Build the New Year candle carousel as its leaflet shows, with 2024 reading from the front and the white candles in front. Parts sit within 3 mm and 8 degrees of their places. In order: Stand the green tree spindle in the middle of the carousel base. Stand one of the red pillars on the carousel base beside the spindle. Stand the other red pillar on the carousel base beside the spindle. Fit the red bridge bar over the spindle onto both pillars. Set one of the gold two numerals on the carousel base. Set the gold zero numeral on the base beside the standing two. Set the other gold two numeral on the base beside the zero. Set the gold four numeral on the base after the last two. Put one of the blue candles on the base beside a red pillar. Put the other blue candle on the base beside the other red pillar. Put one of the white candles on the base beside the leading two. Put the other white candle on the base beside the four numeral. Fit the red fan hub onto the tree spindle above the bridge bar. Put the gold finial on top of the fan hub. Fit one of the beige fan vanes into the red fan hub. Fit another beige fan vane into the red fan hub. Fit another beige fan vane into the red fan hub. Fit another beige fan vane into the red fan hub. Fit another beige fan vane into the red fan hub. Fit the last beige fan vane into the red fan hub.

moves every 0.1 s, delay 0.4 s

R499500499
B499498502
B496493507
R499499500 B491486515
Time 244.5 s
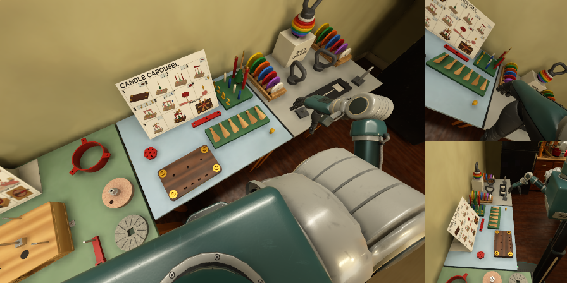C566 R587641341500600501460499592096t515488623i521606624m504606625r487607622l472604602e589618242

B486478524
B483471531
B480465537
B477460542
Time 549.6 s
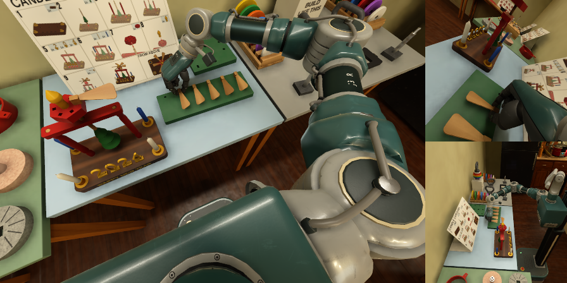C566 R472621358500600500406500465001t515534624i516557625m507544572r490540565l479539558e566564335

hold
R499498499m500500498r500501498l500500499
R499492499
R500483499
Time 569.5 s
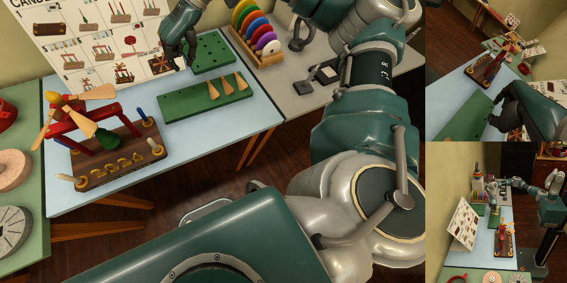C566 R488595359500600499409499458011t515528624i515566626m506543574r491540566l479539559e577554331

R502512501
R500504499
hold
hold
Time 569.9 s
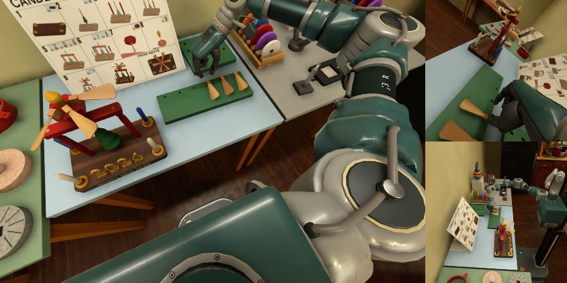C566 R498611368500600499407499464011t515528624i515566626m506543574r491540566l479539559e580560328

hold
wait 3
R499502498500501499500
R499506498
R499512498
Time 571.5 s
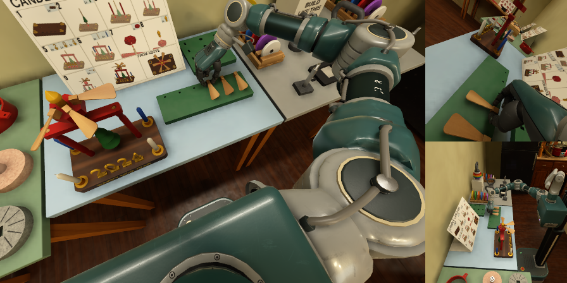C566 R498621368500600500406501465006t515531624i515561625m506543574r491540566l479539559e580563328

Ri500498500m500500497r500500497l500500498
Rm500500497r500500497l500500498
Rm500500497l500501498
Rt500503500m500500497r500501498
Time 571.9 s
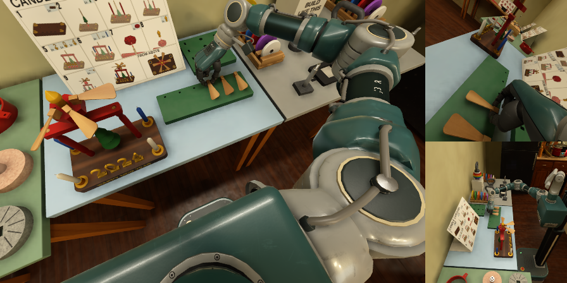C566 R498621368500600500406501465003t515533623i516558624m506544571r490540563l479540557e580563328

R500495499e501494500
R500487499i500498500r500501499l500500499
R495472499500503500500i500497499
R488458499500507500500t501503499i501496499
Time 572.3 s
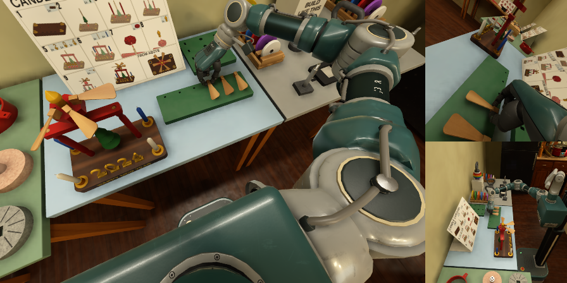C566 R498620368500600500406501465003t515533623i516558624m506544568r490540560l478540554e580563328

R474448501500515499500
R458445501499524499500t500504499
R446445499499532499500e479472511
R442445496499537499500e473467512
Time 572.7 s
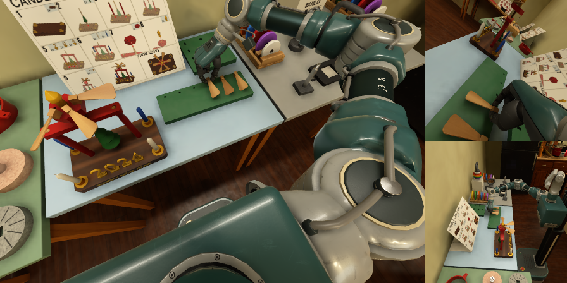C566 R496610368500600500405500469002t515534624i516558625m506544566r490541559l478540553e581559329

R443444491499539500500e470462510
R446445488499540501500e465459508
R449446484499540501500e459455505
R452447481499540501500e454453501
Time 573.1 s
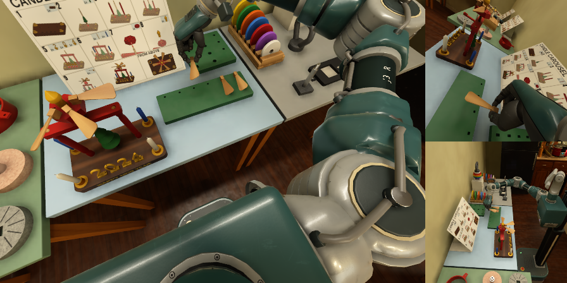C566 R479591369501600499400501503002t515534624i516558625m506544566r490541559l478540553e572548333

R455455476499539501500e451456497
R458468473499539501500e448460493
R461483469500540501500e445466490
R463493465500540502500e441470486
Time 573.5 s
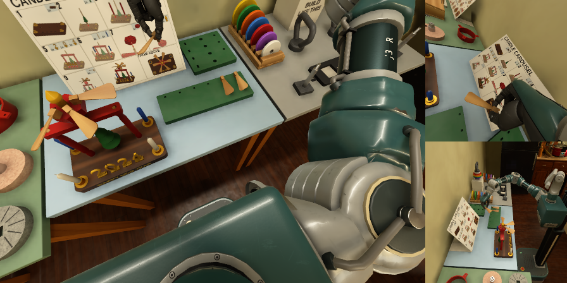C566 R457568364498600497417500556002t515534624i516558625m506544566r490541559l478540553e555529335

R466498460501539502500
R470500456501539501500
R473500452501539501500
R475500448501540502500e437488468
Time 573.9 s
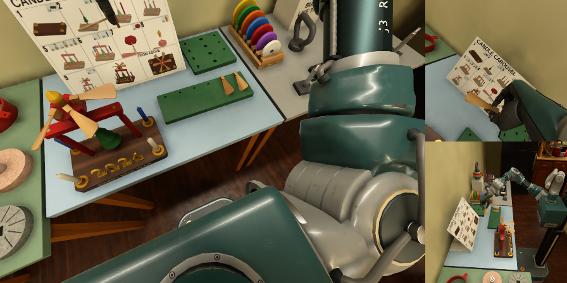C566 R441556353495600498459500591002t515534624i516558625m506544566r490541559l478540553e533514331

R478503446501539502500t501504499e440493465
R482509444501537501500e444501465
R486515451501530501500e454508472
R491519464501521501500e468511482
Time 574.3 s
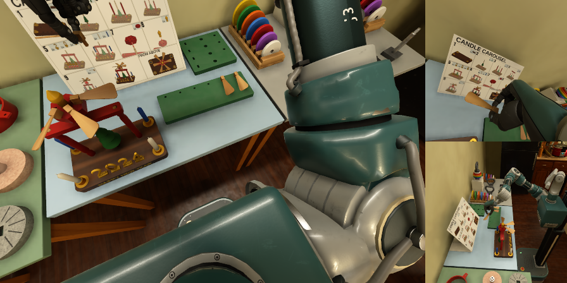C566 R427556332491600503520499598002t515534624i516558625m506544566r490541559l478540553e507507320

R497516480500513501500e482509491
R500508492
hold
hold
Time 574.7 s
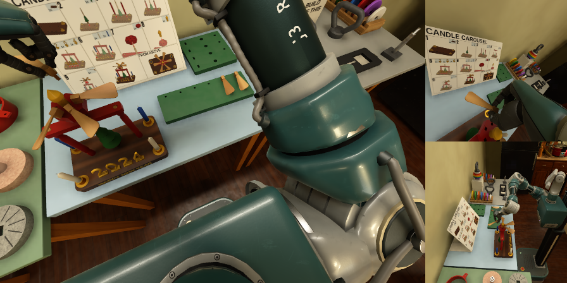C566 R421562314492599508559498580002t515534624i516558625m506544566r490541559l478540553e489508309

R501500499
hold
hold
hold
